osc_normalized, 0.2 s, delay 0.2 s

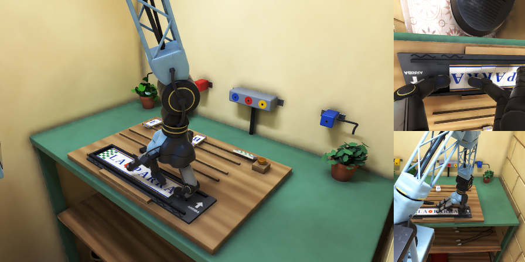R 510 -155 856, -4 13 -99, -28 95 14, 35, tips 0 -31 158, 30 123 158, 0 28 160, -30 123 159. Camera 231 -704 1330, 49 75 -45, 84 -55 1

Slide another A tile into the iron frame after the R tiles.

[0.000, 0.000, 0.000, 0.000, 0.000, 0.000, 0.54, 0.000, 0.000, 0.000, 0.000, 0.000, 0.000, 0.000, 0.000, 0.000, 0.000, 0.000, 0.000]
